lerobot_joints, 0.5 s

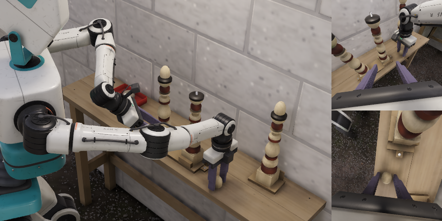R joints 82 21 -102 42 -84 74 -91, 620 -243 15, 0 0 -100, 93 38 0, 49. L joints 96 -3 -100 108 -132 91 107, 457 -104 193, 72 -10 -69, -13 -99 0, 68. Torso joints 296. Base. Camera -67 -1340 1256, 33 74 -59, 92 -39 2
{"right_j1.pos": 81.8, "right_j2.pos": 20.6, "right_j3.pos": -102.4, "right_j4.pos": 42.3, "right_j5.pos": -83.8, "right_j6.pos": 73.9, "right_j7.pos": -90.7, "right_grip.pos": 38, "left_j1.pos": 96.3, "left_j2.pos": -3.3, "left_j3.pos": -99.8, "left_j4.pos": 108.1, "left_j5.pos": -131.9, "left_j6.pos": 91.1, "left_j7.pos": 107.4, "left_grip.pos": 53, "t1.pos": 296.1, "forward.pos": 0.0, "left.pos": 0.0, "turn_left.pos": 0.0}

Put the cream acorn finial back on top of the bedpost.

{"right_j1.pos": 83.2, "right_j2.pos": 21.5, "right_j3.pos": -102.3, "right_j4.pos": 44.1, "right_j5.pos": -83.7, "right_j6.pos": 75.0, "right_j7.pos": -89.8, "right_grip.pos": 18, "left_j1.pos": 96.3, "left_j2.pos": -3.3, "left_j3.pos": -99.7, "left_j4.pos": 108.2, "left_j5.pos": -131.9, "left_j6.pos": 91.1, "left_j7.pos": 107.4, "left_grip.pos": 53, "t1.pos": 296.2, "forward.pos": 0.0, "left.pos": 0.0, "turn_left.pos": 0.0}
